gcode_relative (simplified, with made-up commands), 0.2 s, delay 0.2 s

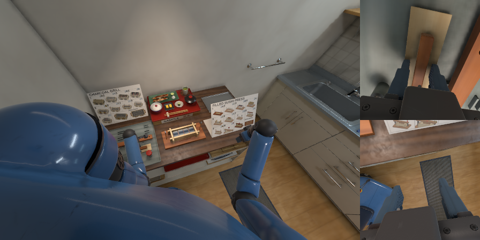R 550 -180 1108, 30 2 -95, 63 -76 18, 64. L 302 470 855, 0 0 -100, 75 66 0, 36. Base. Head 24 54. Camera 97 30 1742, 54 24 -81, 41 -91 0

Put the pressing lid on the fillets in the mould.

T2 G91 G1 X0.0 Y0.0 Z0.0 A0.0 B0.0 C0.0 S0.0
